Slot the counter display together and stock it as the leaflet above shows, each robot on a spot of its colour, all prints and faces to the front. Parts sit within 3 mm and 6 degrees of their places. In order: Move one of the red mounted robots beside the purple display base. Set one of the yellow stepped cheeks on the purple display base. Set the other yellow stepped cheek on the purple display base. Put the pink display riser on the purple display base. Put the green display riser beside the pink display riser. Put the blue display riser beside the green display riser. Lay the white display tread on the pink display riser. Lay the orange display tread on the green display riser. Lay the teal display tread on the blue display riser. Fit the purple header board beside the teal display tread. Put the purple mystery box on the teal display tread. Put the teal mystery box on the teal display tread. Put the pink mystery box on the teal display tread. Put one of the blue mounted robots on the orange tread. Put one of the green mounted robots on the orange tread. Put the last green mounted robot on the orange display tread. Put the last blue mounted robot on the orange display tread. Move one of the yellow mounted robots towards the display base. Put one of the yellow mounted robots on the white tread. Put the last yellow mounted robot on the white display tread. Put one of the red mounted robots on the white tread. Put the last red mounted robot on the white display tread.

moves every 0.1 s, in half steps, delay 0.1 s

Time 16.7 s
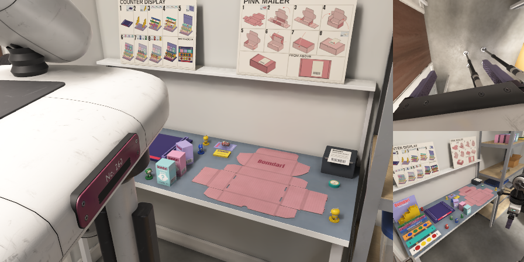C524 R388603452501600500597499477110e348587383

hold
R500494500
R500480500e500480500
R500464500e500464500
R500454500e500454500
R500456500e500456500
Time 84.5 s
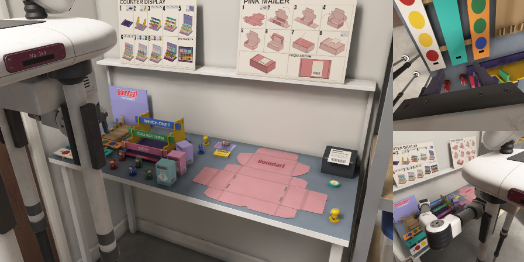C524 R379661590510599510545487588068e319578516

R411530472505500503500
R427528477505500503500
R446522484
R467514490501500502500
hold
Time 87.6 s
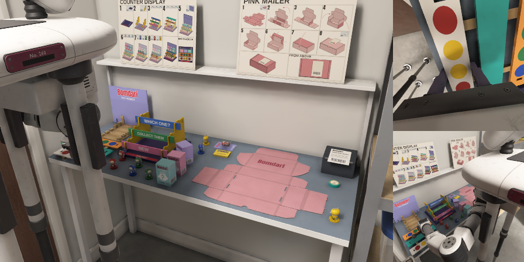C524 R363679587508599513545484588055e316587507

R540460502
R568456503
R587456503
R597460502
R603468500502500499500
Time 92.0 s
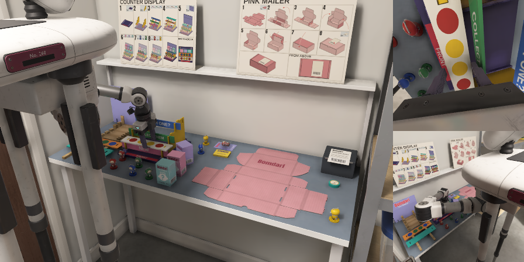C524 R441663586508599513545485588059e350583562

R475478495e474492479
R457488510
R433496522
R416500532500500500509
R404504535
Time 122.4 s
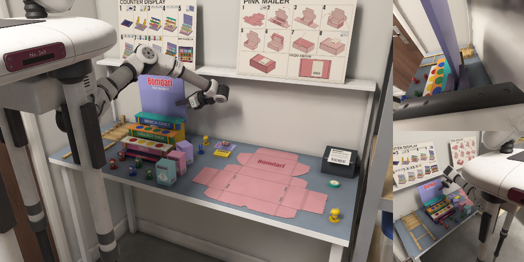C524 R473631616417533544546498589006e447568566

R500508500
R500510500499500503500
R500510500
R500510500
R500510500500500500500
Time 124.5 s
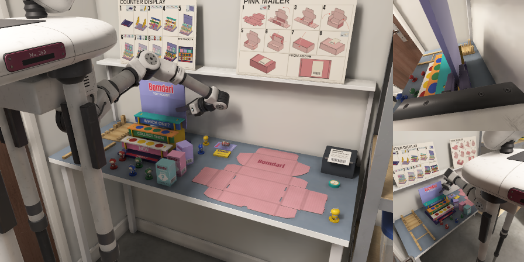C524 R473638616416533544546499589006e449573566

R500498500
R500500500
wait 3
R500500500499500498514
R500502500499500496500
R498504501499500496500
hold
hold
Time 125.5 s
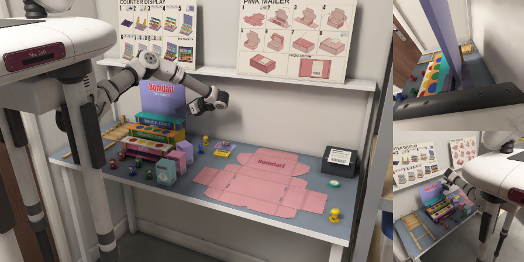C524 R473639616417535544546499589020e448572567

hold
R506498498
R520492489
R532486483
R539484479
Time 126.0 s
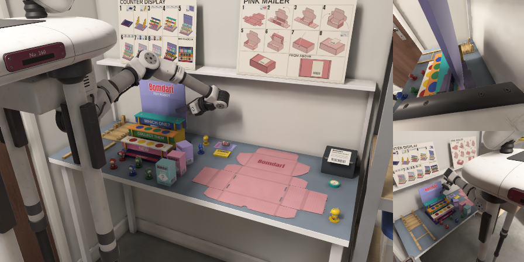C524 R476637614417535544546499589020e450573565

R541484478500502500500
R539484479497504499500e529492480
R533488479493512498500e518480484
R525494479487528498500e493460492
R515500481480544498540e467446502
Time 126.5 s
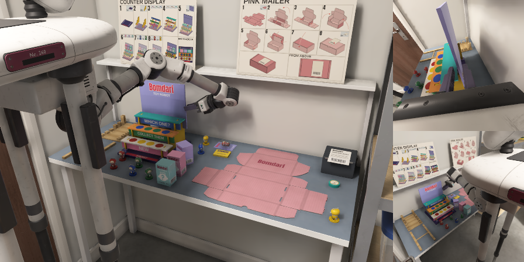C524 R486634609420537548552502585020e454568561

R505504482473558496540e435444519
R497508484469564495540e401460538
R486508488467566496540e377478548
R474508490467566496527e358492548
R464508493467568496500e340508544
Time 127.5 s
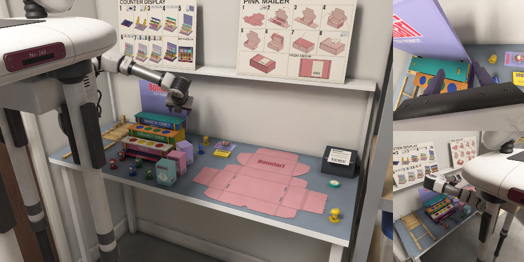C524 R473636602506577563594516471068e382566573

R451504486469568502500e359508449
R454502488471566501500e382514448
R458502488473560500500e410522456
R465500490477550499500
R474500492484538501500
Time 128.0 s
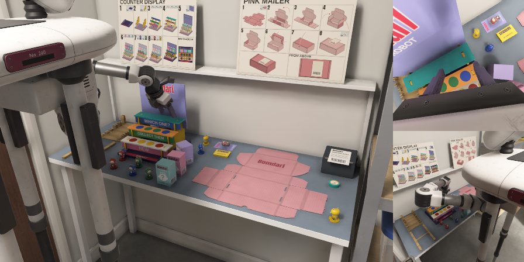C524 R461636599534589531563502423068e354570561

R481502494490526501500
hold
R497500499498504501500
hold
hold
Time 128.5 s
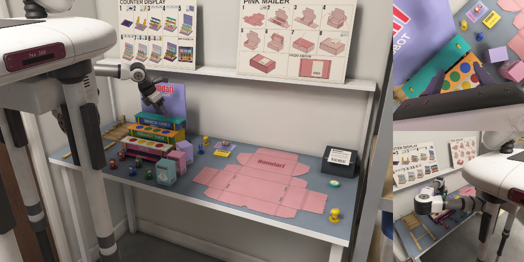C524 R459636598537590522554499416068e351572560

B499499500
B493493500
B484485500
R501498497 B475476500
B468469500
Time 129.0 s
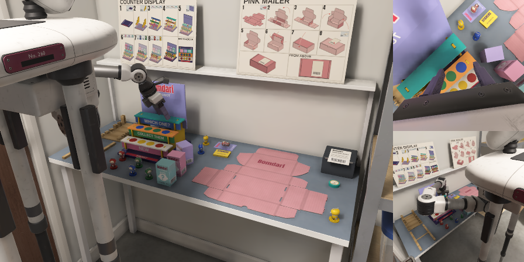C524 R462636588537590522554499416068e353572552

B464465500
B462463499
B462464499
B465466500
B470471500
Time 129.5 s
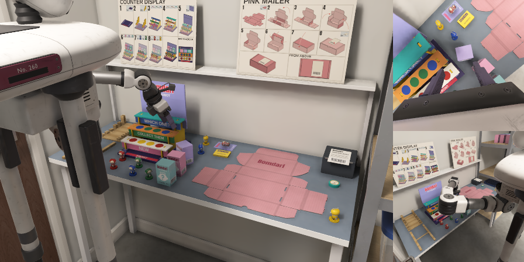C524 R469636564537590522554499416068e361572526

B478478500
B487487500
hold
hold
hold
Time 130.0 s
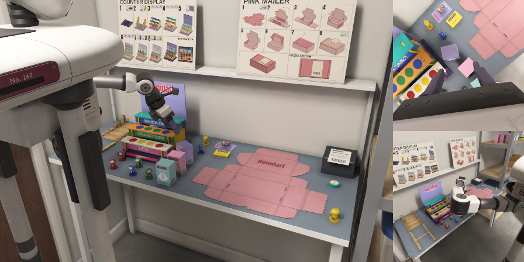C524 R471636556537590522554499416068e364572517

hold
hold
hold
hold
R506514511
R511530522
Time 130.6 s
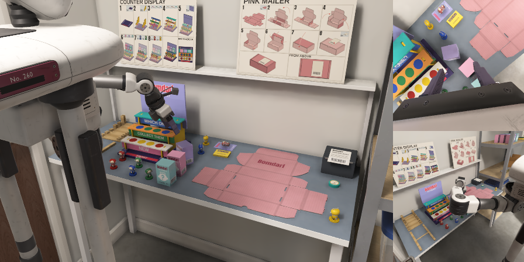C524 R471636556537590522554499416068e364573518

R520550536
R523562545
R526564546
R522558541
R516546530
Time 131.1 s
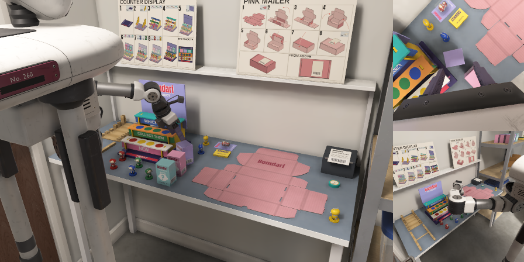C524 R478652567537590522554499416068e372582525

R513532519500500500500
R508516510
hold
hold
hold
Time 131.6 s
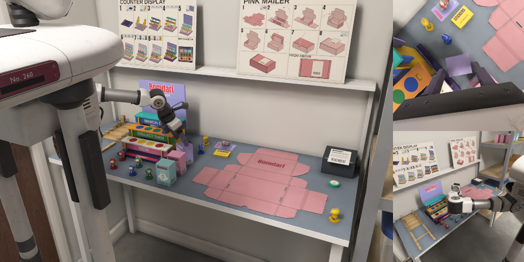C524 R479656570537590522554498416068e375585527

hold
R497500499
hold
R497500499
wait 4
R502502499
R503506501
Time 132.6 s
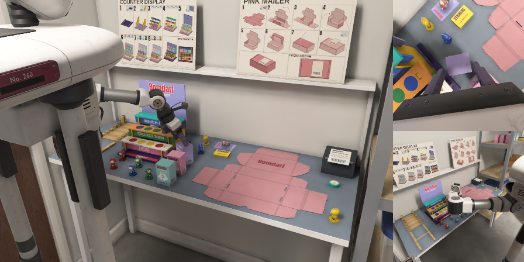C524 R479656570537590522554498416068e374585527

R503508501
R503510503
R505510503
R505510503
R503510503
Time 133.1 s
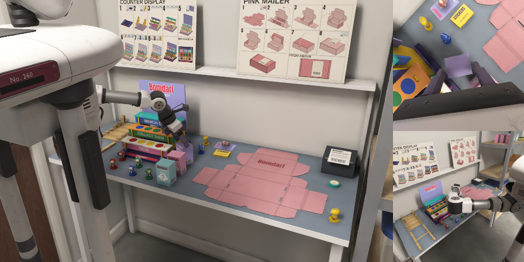C524 R480659571537590522554498416068e375586528

R503510503
R503510503
R505510503
R505510503
R504512501
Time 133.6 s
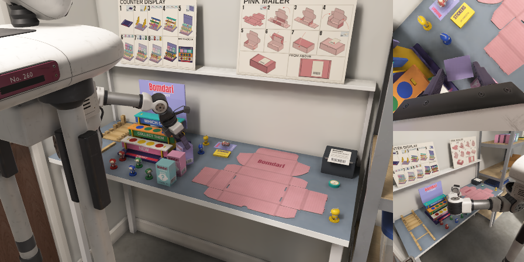C524 R481661571537590522554498416068e377588529

R504512501
R503508501
R501504502
hold
hold
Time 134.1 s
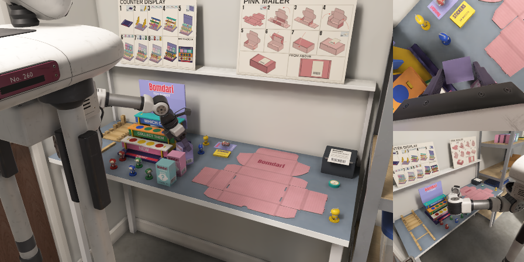C524 R482663572537590522554498416068e377589529

R500498500500502500497
hold
hold
R500500500500498500497
R500500500500498500497
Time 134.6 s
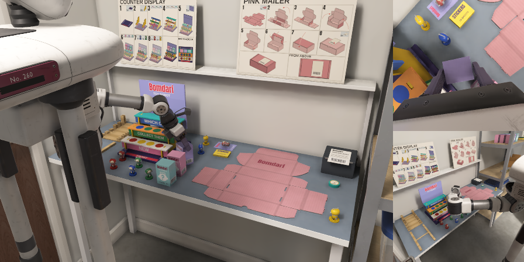C524 R482663572537590522553498416063e377589529

R500500500500500500497
R500500500500502500497
R500500500500500500497
hold
R500500500500500500497
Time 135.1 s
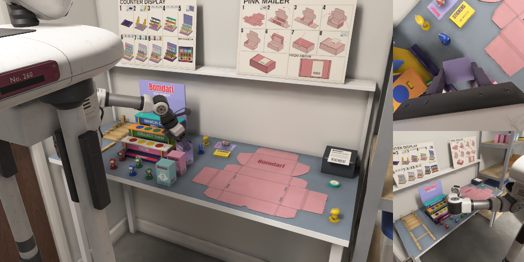C524 R482663572537590522553498415059e377589529

hold
hold
R500480500
R499454503
R493424504500498500500
R488404508500494500500
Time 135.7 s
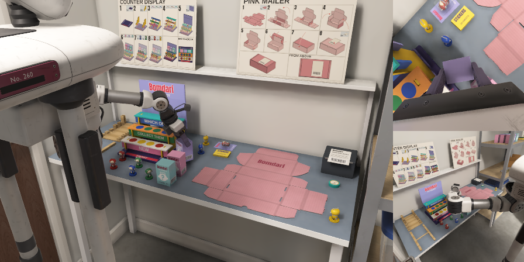C524 R481654572537590522554498416059e376584528

R478396518502488499500
R469396529502484499500
R460406545502478499500
R451418562502472499500
R445440577500468500500
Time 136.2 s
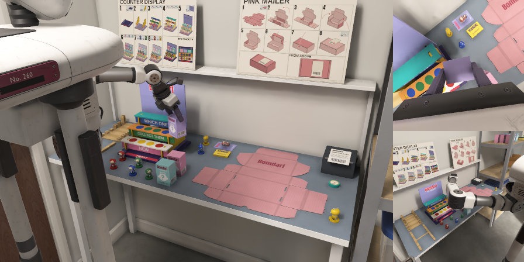C524 R472629581533590529567499426059e373571523

R440458587500468500500
R438474594500468500500
R437484598500470500500
R444494592500476500500
R451500581500480500500
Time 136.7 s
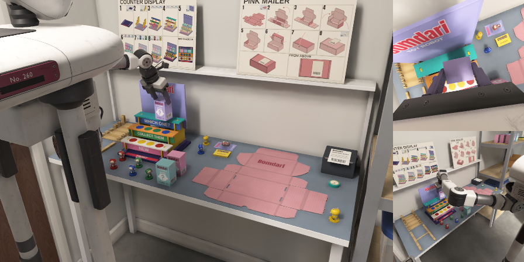C524 R456622608524590536585498448059e375570524

R463506562500484500500
R478508543502490499500
R490506522
hold
hold
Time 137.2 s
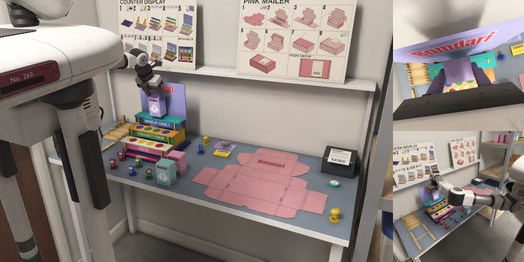C524 R452623616522590538588498453059e378572526

hold
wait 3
R503508503
R504514505
R504516505
R501514504498500501503
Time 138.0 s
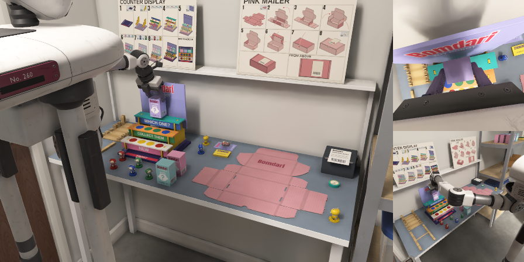C524 R452625617522590538588498453059e378573527

R500508500
R500504500500500500500
R500500500
hold
hold
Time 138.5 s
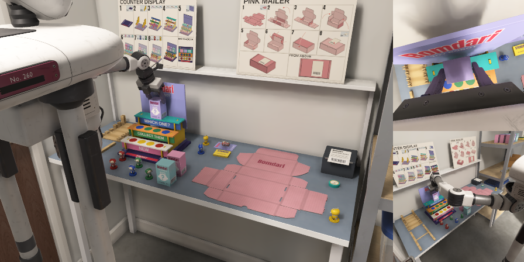C524 R452626617522590538588498453062e379574527

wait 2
R500482500
R499466498
R501462491
R501472479500500500506
R505488452
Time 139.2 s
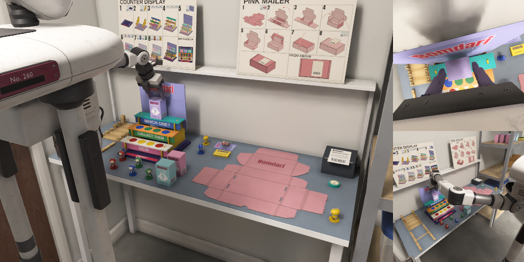C524 R452620615522590538588498453062e378570526

R508502426
R508522409
R511538404
R512548401499500503500
R512550401
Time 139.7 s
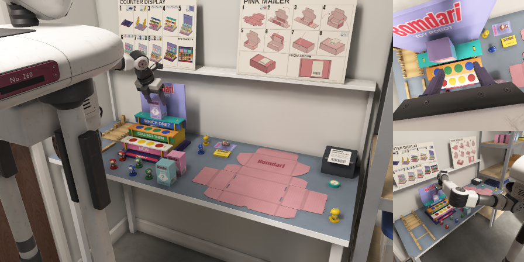C524 R454625594521590538589499454068e368566518

R512548401
R512548401
R515548403
R515548403
R514548401
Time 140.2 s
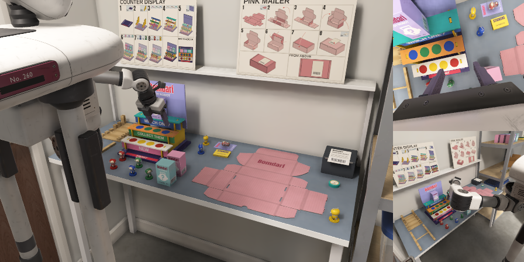C524 R458639565520590538589500454068e363565514

R512548401497500499500
R512546401
R513546403
R515544411
R513540422
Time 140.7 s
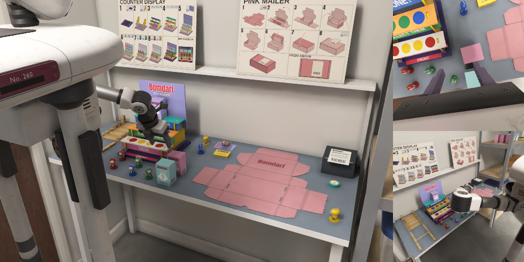C524 R461652540520591537589499454068e364568516

R509530444
R505522465
R503512482
hold
R500500500
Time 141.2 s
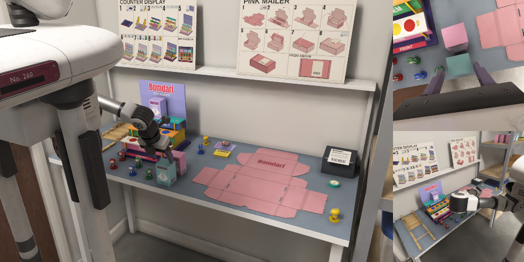C524 R462657531520591537589499454068e366572519

hold
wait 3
R501504502
R503508503
R503510503
R501510504
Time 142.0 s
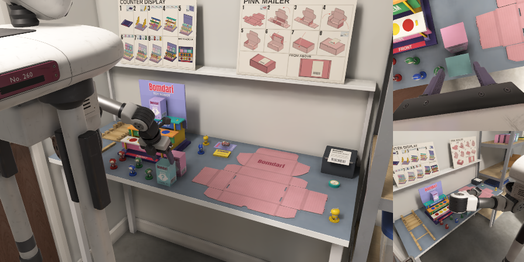C524 R462658532520591537589499454068e367573520

R501510504
R501510504
R503510503
R503510503
R502512506
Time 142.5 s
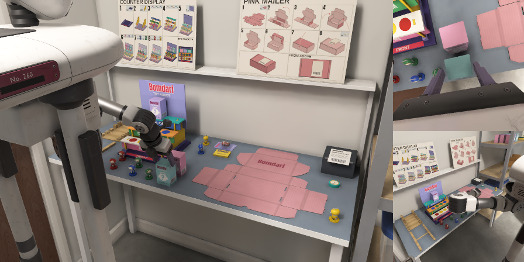C524 R463661533520591537589499454068e367575521

R502512506
R502510506
R503510503
R503510503
hold
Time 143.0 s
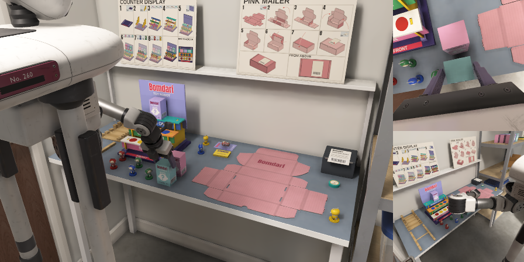C524 R463664534520591537589499454068e368577522

hold
R500500500500500500497
hold
hold
R500500500500500500497
R500500500500500500497
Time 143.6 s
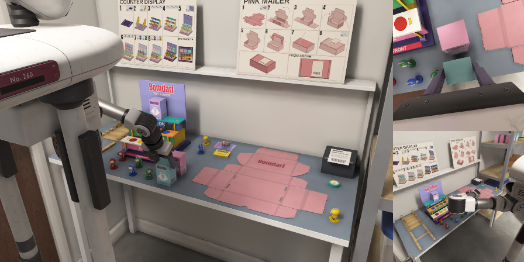C524 R463664534520591537589499454063e368577522

R500500500500500500497
R500500500500500500497
R498500501500500500497
hold
R500500500500500500497
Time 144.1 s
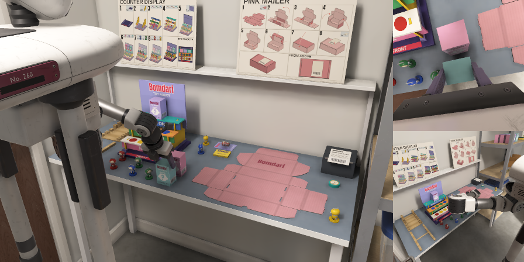C524 R463664534520591537589499454059e368577522

hold
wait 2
R500480500
R499458503
R492432509498500501500
R488416516e474448464
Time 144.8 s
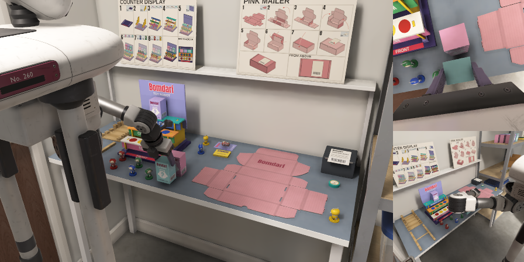C524 R463656535520591536589499454059e367570519

R484408528e460480462
R484412543e464494467
R489424564e481490479
R497438583
R503452594
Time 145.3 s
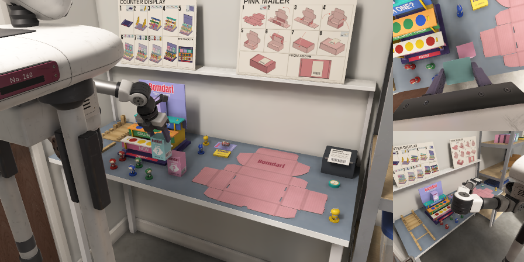C524 R460634548520591536589499454059e361565513

R509464600
R513472603
R513476603
R513480603
R515482604
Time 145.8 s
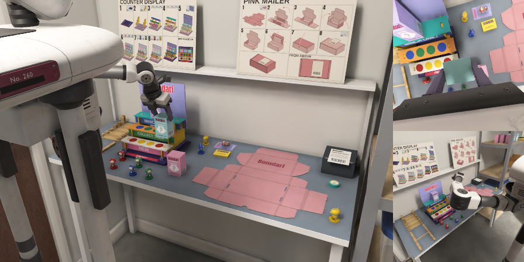C524 R463627572520591536589498453059e368567519

R518486606
R517488604
R514492596504500499500
R511494585
R508498565
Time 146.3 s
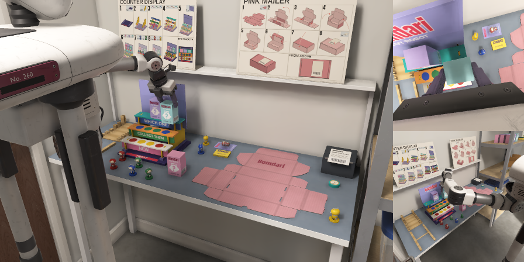C524 R468623601521591536588498453059e381571528

R506502544
R503502522
R501500508
hold
hold
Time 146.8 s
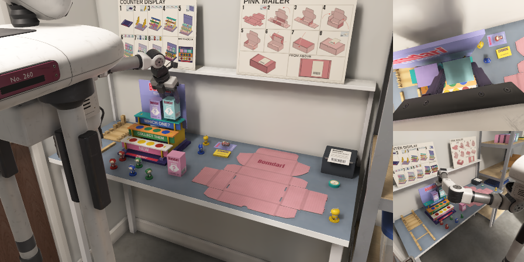C524 R469623607522590537588498453059e385573530

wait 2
R499506503
R498514507
R498518507
R499514504500500500503
R499508503
